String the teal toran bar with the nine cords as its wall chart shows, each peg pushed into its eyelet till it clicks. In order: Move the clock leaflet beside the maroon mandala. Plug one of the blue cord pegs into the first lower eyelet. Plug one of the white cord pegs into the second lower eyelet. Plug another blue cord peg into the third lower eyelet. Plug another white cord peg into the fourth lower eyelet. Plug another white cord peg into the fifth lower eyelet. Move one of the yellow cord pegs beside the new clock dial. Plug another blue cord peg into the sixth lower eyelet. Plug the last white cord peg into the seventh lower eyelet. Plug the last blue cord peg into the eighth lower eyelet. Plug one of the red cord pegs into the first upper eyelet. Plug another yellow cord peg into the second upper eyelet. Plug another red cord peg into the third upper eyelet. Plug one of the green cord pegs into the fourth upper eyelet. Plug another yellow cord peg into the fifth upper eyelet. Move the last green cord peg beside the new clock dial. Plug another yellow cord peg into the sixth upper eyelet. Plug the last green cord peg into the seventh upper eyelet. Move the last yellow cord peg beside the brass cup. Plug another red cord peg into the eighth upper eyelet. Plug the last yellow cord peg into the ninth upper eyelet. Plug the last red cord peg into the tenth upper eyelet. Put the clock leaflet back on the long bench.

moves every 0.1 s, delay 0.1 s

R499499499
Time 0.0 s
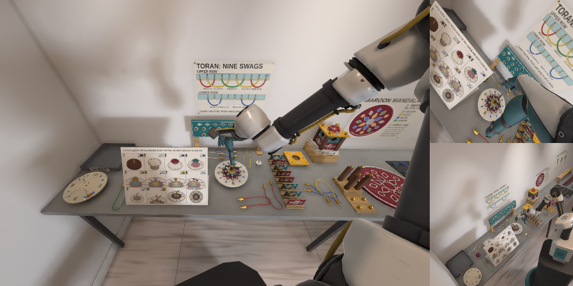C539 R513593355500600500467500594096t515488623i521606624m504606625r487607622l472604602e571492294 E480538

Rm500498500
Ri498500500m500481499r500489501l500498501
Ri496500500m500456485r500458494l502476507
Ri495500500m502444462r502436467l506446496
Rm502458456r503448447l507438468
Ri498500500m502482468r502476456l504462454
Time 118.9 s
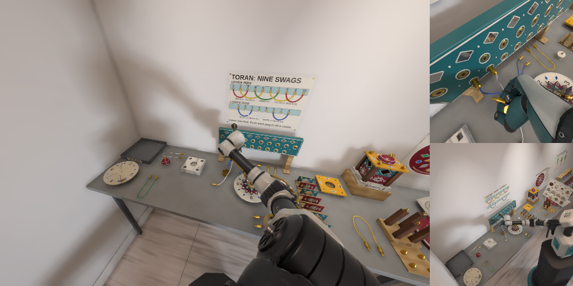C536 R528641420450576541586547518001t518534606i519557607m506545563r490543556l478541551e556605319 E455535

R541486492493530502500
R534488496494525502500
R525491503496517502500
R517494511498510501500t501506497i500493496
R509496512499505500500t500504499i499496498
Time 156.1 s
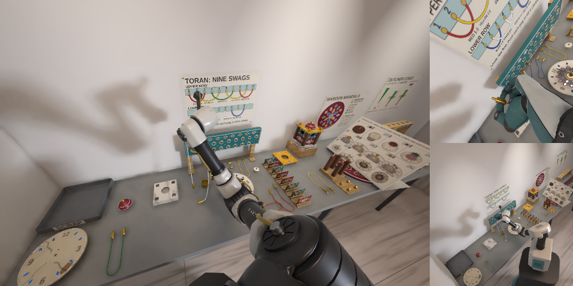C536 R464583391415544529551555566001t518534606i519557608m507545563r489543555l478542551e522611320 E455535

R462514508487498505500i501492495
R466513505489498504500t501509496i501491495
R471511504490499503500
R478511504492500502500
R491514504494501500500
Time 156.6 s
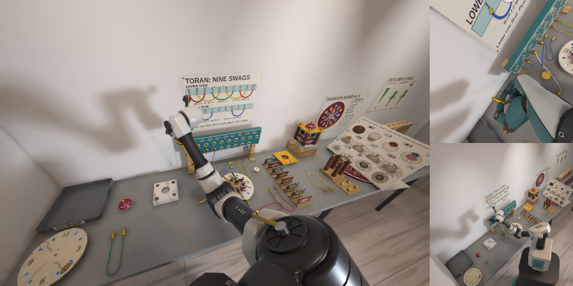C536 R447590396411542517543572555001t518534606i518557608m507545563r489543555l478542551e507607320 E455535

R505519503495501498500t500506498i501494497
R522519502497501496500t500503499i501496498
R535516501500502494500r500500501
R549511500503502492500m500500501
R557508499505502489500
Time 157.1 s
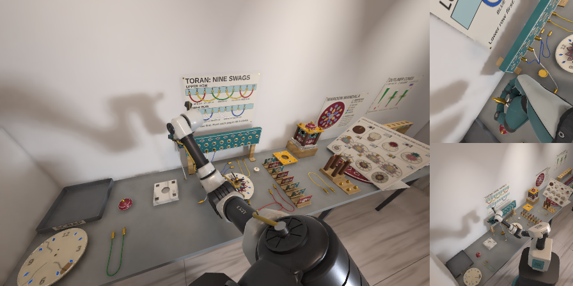C536 R451599398412546515547574549002t518534606i519557608m507545563r489543556l478542551e512608320 E455535

R563507499505502487500
R564509499505503485500
R564512500504503484500
R562514500503503483500
R557514500501503483500
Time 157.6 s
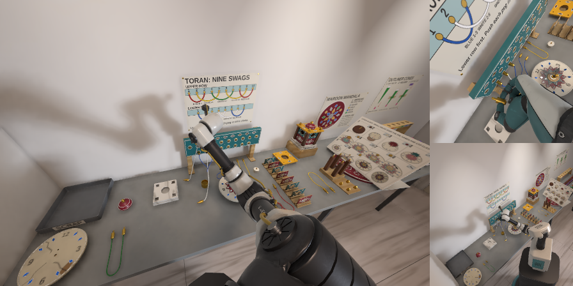C536 R480605398425562523563558551002t518534606i519557608m506545563r490543556l478542551e539609321 E455535

R551514500500503484500
R541514502499504487500
R531516506497505491500
R524524512495507496500
R521533518493509499500
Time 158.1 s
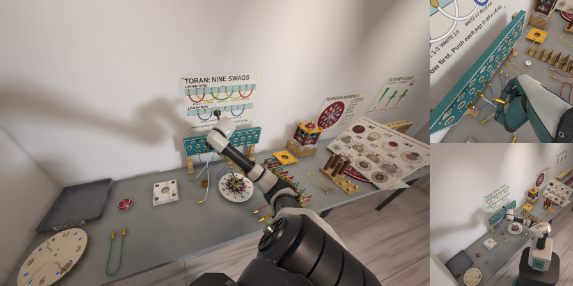C536 R503613399442577526578542546002t518534606i519557608m506545563r490543556l478542551e559603320 E455535

R522540522492511502500
R521540522493512503500t501504498i501495497l501499501
R518534520494510502500t501505498i501494497
R512525517496508502500t501506497i501493496
R504513518498505501500t501507497i501492496m500500499r500500499
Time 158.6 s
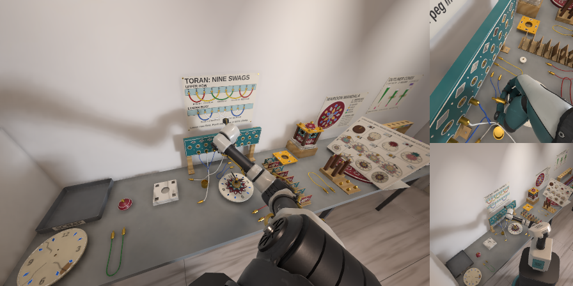C536 R514631409445579526583549528002t518534606i519557608m506545563r490543557l478541551e556605320 E455535

R499505517t501508496l500501499
R496500512t501509496i502491495
Rt501508497i502492496
Rt500504498i501495497
Ri500496498
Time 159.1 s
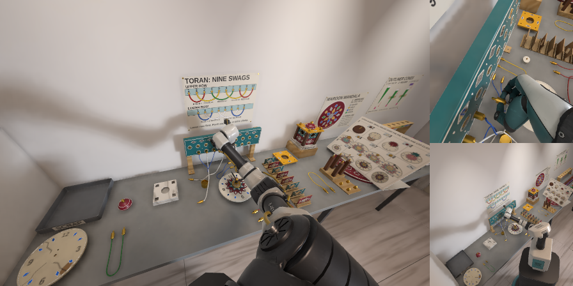C536 R515635416445579527583550523001t518534606i519557608m507545563r490543556l478542551e548605322 E455535

hold
Rm500500501l500499501
Rr500500501
R500498498
hold
R501498499
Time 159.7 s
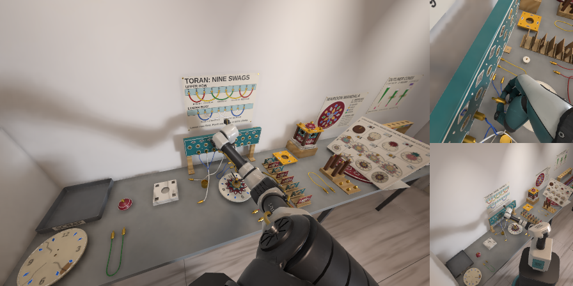C536 R515635416445579527584550523002t518534606i518557608m507545563r490543557l478541551e548605322 E455535

hold
hold
hold
R499498503499502500500
R498498506498505500500
R496498508498505500500
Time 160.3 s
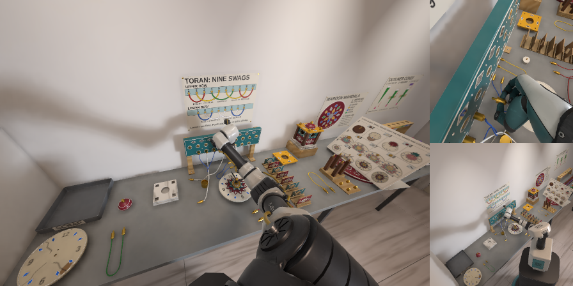C536 R515635416445579527584550523002t518534606i518557608m506545563r490543557l478541552e547605323 E455535

R496498507498504499500
R497498506
R498498504
R499498504
R499497504
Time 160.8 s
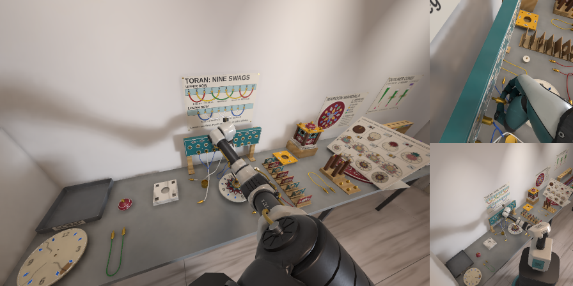C536 R514636420447580527585550517002t518534606i518557608m506545563r490543557l478541552e539604325 E455535

R498498504
R497498504
R498498503
Ri501494497l501500500
Rr500500499
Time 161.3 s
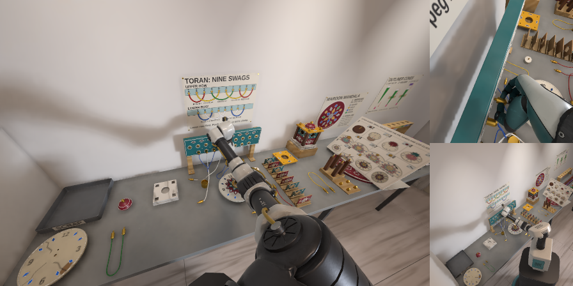C536 R513636423447581527585550517002t517534606i518557608m507545563r490543557l478541552e535602327 E455535

Rt501505498i502493496
Rt501506497i502492495m500500499
Rt501503499i501496498
R500497498t500499500i499500500m500500501r500500501
Rt500497501i499502501m500500501
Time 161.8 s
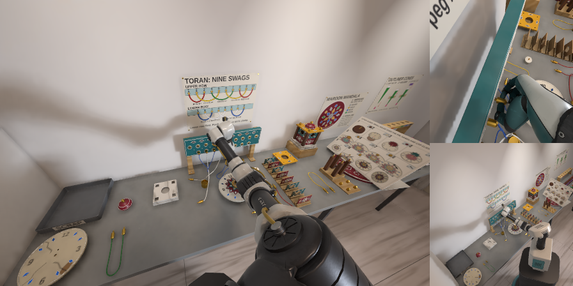C536 R513636423447580528585550517001t517534606i519557608m507545563r490543556l478541551e535602327 E455535

R500497497t500497501i499503500
R501498494t500498500
R502499488t500500499
R503500484t500501499
R503501484i500501500m500499504r500500502l500499503
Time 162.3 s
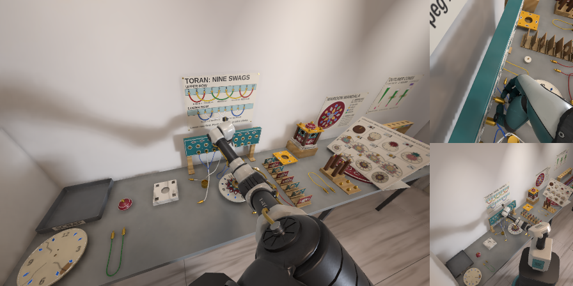C536 R514636421447580528585550517006t517531606i518561608m506545564r490543557l478541552e538603326 E455535

R503501487m500500506r500497504
Rt500500501m500500506r500497504
Rm500500506r500500502l501498503
Rm500500502r500500502l501498503
Rm500500502r500500502l501499503
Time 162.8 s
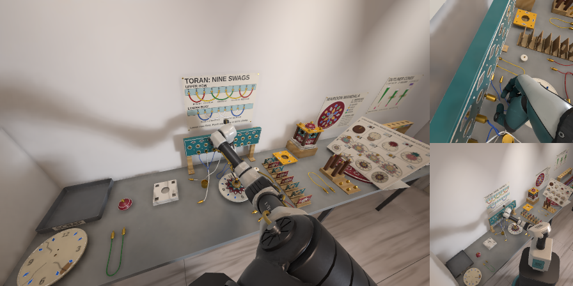C536 R515636417447580528585550517006t517532606i518562608m507544571r490540561l478540555e543605323 E455535

Rt500505500i501494500m500500502r500499504l500500503
hold
Ri501494500
Ri500494500r500500501
Rt500501500i500495500
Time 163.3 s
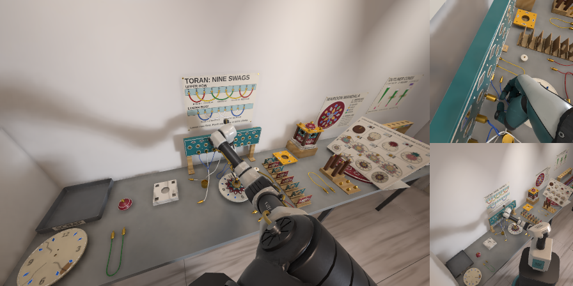C536 R515637417447580528585550517000t518536607i519556608m507544574r490540565l478539559e543605323 E455535

Rt500501500i500496499
R499498499t500503500
Rt500504500i501495498
R499498500t500505500
R499497502t500505500
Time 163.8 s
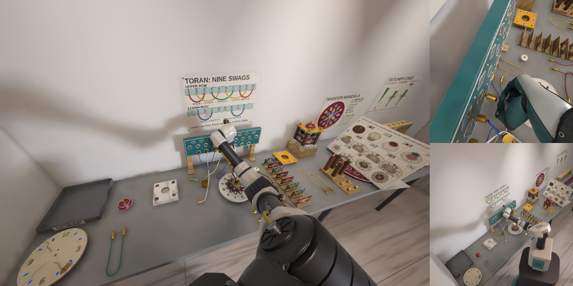C536 R514637417447580528585550517000t517539607i519551608m507544574r490540566l478539559e543605324 E455535

R498496505t500506499i500499499
R497496508t501505496i501495496
R497497509t502509493i502490493m500500497r500500497l501501498
R497497508t502512491i503486491
Ri503487492m500500497r500500497l501501497
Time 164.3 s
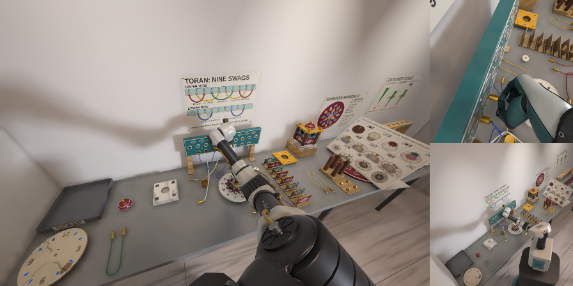C535 R514636420447581527585550516000t517541607i519551608m507544573r490540565l479539559e539604326 E455535

Rm500500497r500500497
Rm500500497r500500497l500500498
Rm500500497r500500497l500500498
Rm500500497r500500497l500500498
Rm500500497l500501498
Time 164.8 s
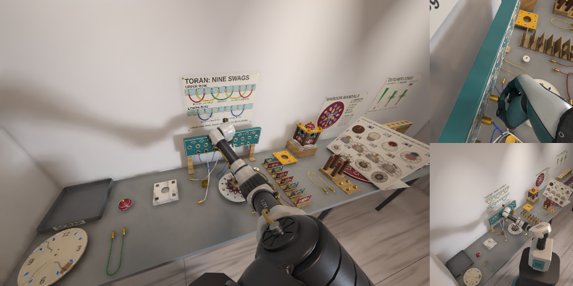C535 R514636421447580528585550516000t517541606i519550607m507544568r490540561l479540555e538604326 E455535

Rm500500497r500501497l500501498
R498497501t502510494i502490493m500500499r500501499l500500499
R499497499t501501497i500500497m500500502r500500502l500500502
R500497497t501491501i499511500m499499508r500499504l500500504
Rt501488500i498514501r500500507l500499503
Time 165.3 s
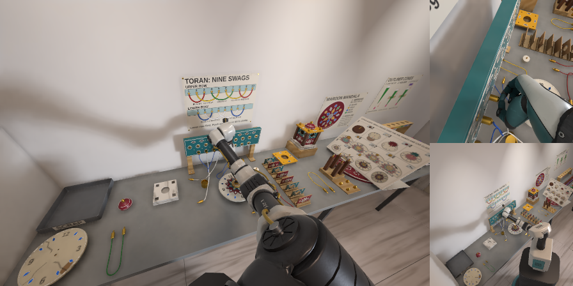C535 R514636420447580528585550517000t517541606i519550607m507544566r490541558l478540553e539604326 E455535

R503494495t501487501i498515501m500501504l501498504
R507489490500498500500t500493500i499508500m500500502
R507489485501494498500i500503500m500500502r500500502
R502494481502489497500i500499500l500500501
R494505478502482496500
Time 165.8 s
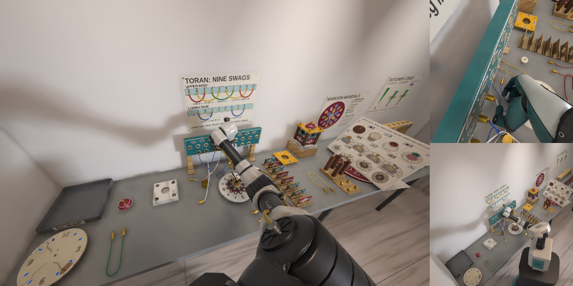C536 R516633417447581527585549519012t518528606i517567607m506543573r490540565l479538558e545604324 E455535

R486513475504476495500l500501501
R481519471505470494500
R477523467507466494500
R476525463508462494500
R475526459508461494500
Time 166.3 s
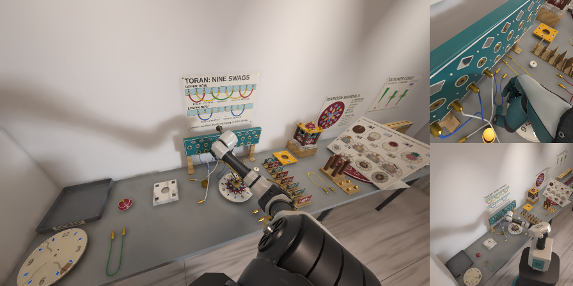C536 R509640405447584511574539555011t518528606i517566608m506543574r490540566l479539560e555609316 E455535

R475525456509460495500
R475525454510460496500
R476525452511460497500
R476525450511461498500
R477524449512462500500
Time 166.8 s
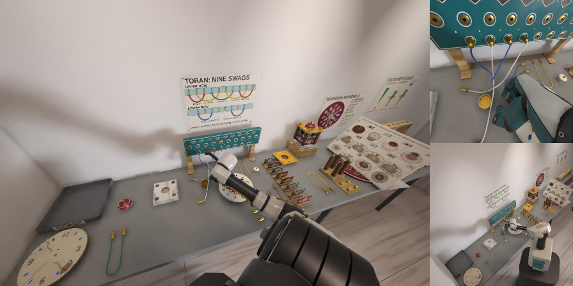C536 R498653384454589491526522594011t518528606i517566608m506543574r490540566l479539560e565616302 E455535

R479523448513463501500
R482520453512468501500
R486515462510475501500
R491509475507484502500
hold
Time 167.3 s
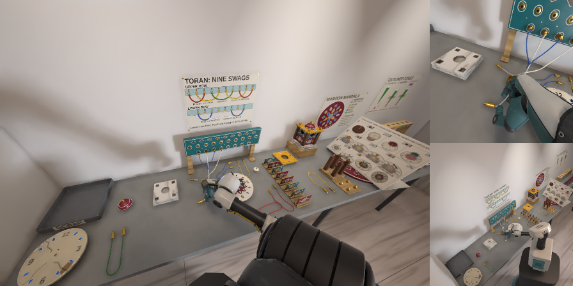C535 R488664362462591486472503596011t518528606i517566608m506543574r490540566l479539560e570621286 E455535

hold
R499499500500500500500
hold
hold
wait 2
R498500500
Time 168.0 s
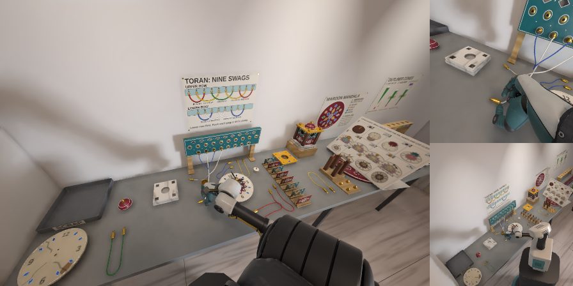C535 R488665359461591486466500594011t518528606i517566608m506543574r490540566l479539560e571621284 E455535

hold
hold
hold
R496506503500498500500
R494513506500496499500
R493517508500496499500
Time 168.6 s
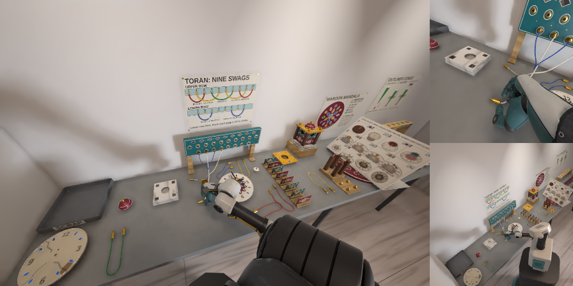C535 R487666359462591486465500594011t518528606i517566608m506543574r490540566l479539560e570622284 E455535

R493516506500497499500
R494514504500498500500
R496512501
R497509500
R498508499
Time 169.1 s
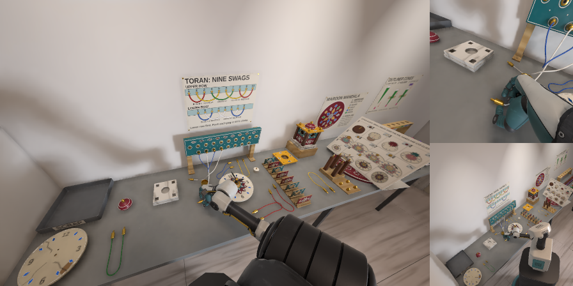C536 R485674362463591484460500592011t518528606i517566608m506543574r490540566l479539560e563625284 E455535

R498506499
R498505499
hold
hold
hold
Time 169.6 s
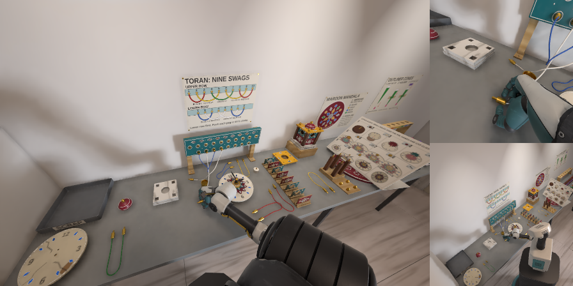C535 R484677362463591484460500592011t518528606i517566608m506543574r490540566l479539560e561627283 E455535

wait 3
Rt500505500i501495500
hold
hold
Ri500495500
hold
Rt499498500i500495500
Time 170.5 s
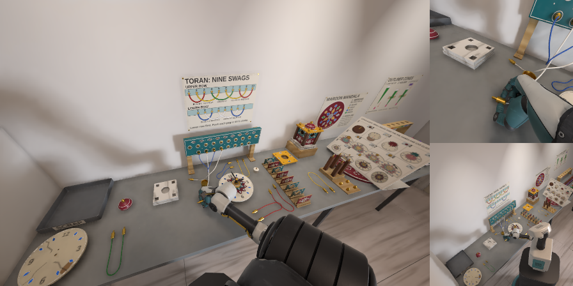C535 R484677362463591484460500592004t518533606i518560608m506543574r490540566l479539560e561627283 E455535

Rt500500499i500499500
Rt500504498i501495498m500500498r500500498l500500498
Rt501509497i502493496m500500497r500500497
Rt501509497i502491496m500500497l501500497
R500493500t501506498i501494497m500500497r500500497
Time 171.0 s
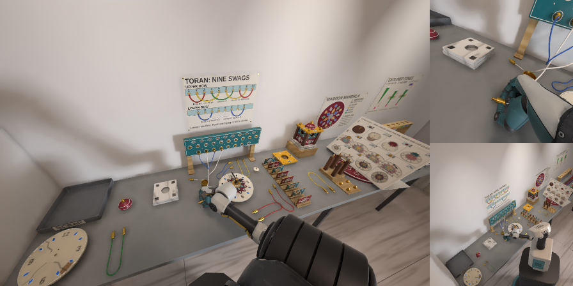C535 R484677362463591484460500592001t518533605i519557607m506543572r490540564l479539558e561627283 E455535

R502482501t500503499i500496499m500500497r500500497l501501498
R506473504499501500500t500504499m500500497l500500498
R510471505497504500500m500500497r500500497l500500498
R514477510494509499500m500500497l500500498
R519485517491516499500
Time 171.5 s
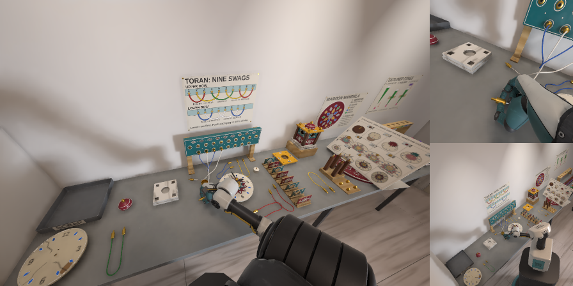C535 R486670363463591483462502593001t517534606i519557608m506543568r491540561l479540555e566623287 E455535

R521491525489521500500m500501497r499501498l500501498
R520491531488524501500
R517487537489526501500
R515482542489528502500r500501499l500501499
R516477545489531502500
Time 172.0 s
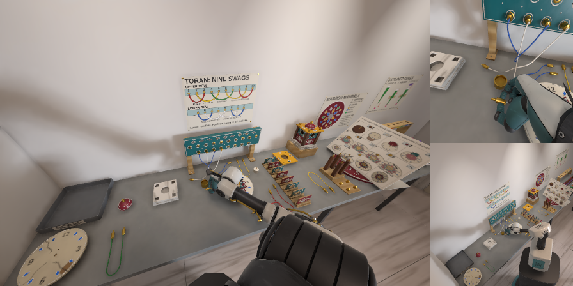C536 R495664375456588481494518598002t517534606i519557608m506544564r490541558l479541552e570616296 E455535

R517473547490534503500r500501499
R520469545490536503500t501505498i501494497m500501499r500501499
R524469541491536503500t501506497i501493496l500500499
R529469535491536503500t501507497i501492496r500501499
R534470531492536503500t501508496i501492495
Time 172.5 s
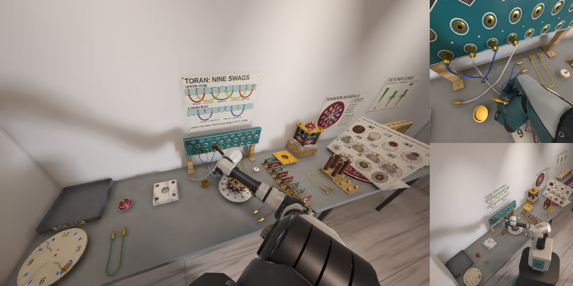C536 R505652396444582494544535583002t518534606i519557608m506545563r490542557l478542552e565610309 E455535

R537471528492537503500t501509496i502491495
R539472525493536503500
R535475523494533503500
R529479521496527503500t501508496i500492495
R518485520497519502500t500505498i499495497
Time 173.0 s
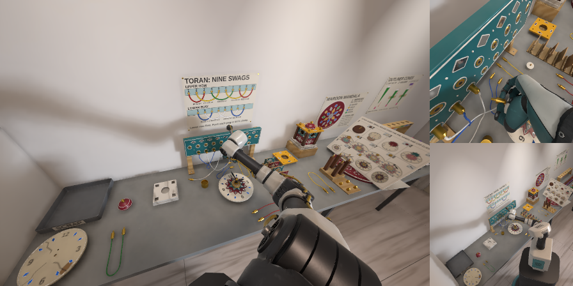C536 R522639411443580518578547540002t517534606i520557608m506545563r490543556l478542551e565601318 E455535

R507491520498511501500t501504498i500496498
R499496515499505500500i501495498
R497498508i501495498
Rt500504498
hold
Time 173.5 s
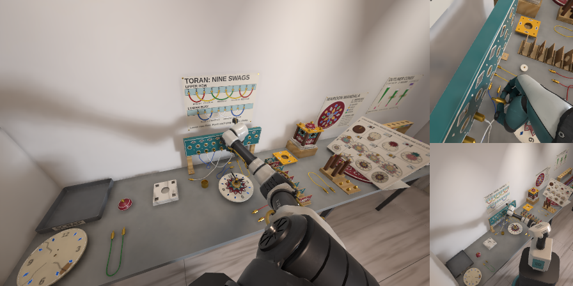C536 R526636419445579526583550523002t518534606i519557608m506545563r490543556l478542551e555600323 E455535

Ri501495497
Rl501500501
hold
hold
R500497498
hold
